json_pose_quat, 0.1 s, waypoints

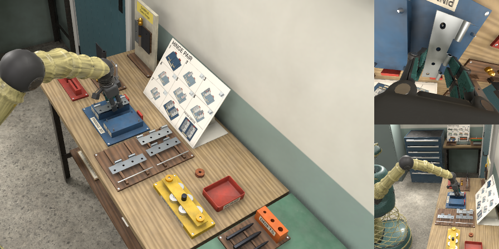R 876 -165 63, 29 10 -95, 25 95 18, 51. Base. Camera 20 -1196 1216, 59 43 -69, 65 -75 9
{"arm": {"position": [0.876, -0.165, 0.063], "rotation": [0.138, 0.137, 0.978, 0.070], "gripper": 0.051}, "base": [0.000, 0.000, 0.000]}

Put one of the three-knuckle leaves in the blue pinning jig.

{"arm": {"position": [0.876, -0.165, 0.061], "rotation": [0.146, 0.137, 0.977, 0.070], "gripper": 0.039}, "base": [-0.001, 0.000, 0.000]}
